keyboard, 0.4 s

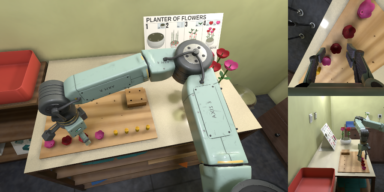R -206 571 221, 0 100 0, -72 0 69, 62. Base. Camera 629, 5 81 59, 100 -6 0

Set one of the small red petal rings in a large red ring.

> f10 x19
